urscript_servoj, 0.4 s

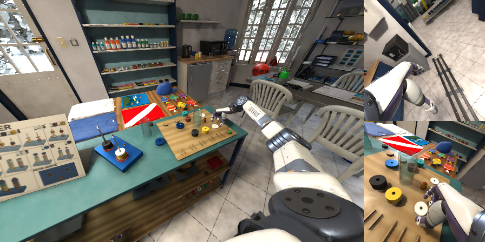R joints 48 61 -32 50 97 -67 -28, 597 -562 45, -4 33 -94, 99 11 0, 35, tips 15 13 124, 15 81 125, 6 44 74, -10 40 66, -22 39 60. L joints 83 134 -59 105 67 -98 61, 101 731 304, 0 0 -100, 12 -99 0, 96, tips 15 12 123, 21 -106 124, 4 -106 125, -13 -107 122, -28 -104 102. Torso joints 629. Base. Head -28 37. Camera 127 -41 555, 71 -38 -60, -47 -88 0
servoj([0.8336, 1.0613, -0.5589, 0.8667, 1.6877, -1.1752, -0.4876]) # right
rq_move(163) # right
set_thumb([0.015, 0.013, 0.124]) # right
set_index([0.015, 0.081, 0.125]) # right
set_middle([0.006, 0.044, 0.074]) # right
set_ring([-0.010, 0.040, 0.066]) # right
set_little([-0.022, 0.039, 0.060]) # right
servoj([1.4567, 2.3466, -1.0329, 1.8240, 1.1632, -1.7185, 1.0583]) # left
rq_move(0) # left
set_thumb([0.015, 0.012, 0.123]) # left
set_index([0.021, -0.106, 0.124]) # left
set_middle([0.004, -0.106, 0.125]) # left
set_ring([-0.013, -0.107, 0.122]) # left
set_little([-0.028, -0.104, 0.102]) # left
set_torso([0.629])
set_base([0.000, 0.000, 0.0000])
set_head([-0.4913, 0.6422])

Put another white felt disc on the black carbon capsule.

servoj([0.8463, 1.0176, -0.5600, 0.7902, 1.6756, -1.1625, -0.5414]) # right
set_thumb([0.015, 0.012, 0.124]) # right
set_index([0.015, 0.080, 0.125]) # right
set_little([-0.021, 0.039, 0.059]) # right
set_base([0.000, 0.000, -0.0001])
